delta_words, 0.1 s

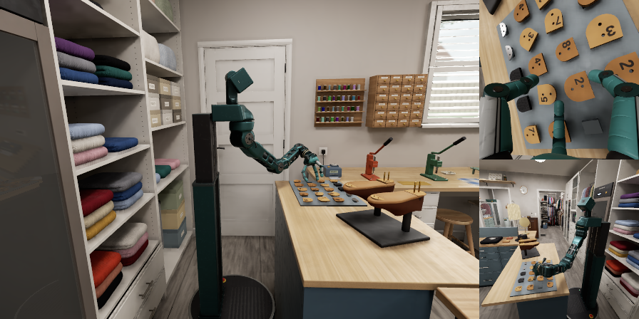R 473 444 1492, 17 83 -53, -48 54 69, 74, tips 0 -46 153, 54 31 152, -24 14 152. Base. Camera 1433, 0 21 98, 100 2 0

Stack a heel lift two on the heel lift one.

R right 1 down 25 near 1 tipaway 0 open 1t500500500i499500500m501500500
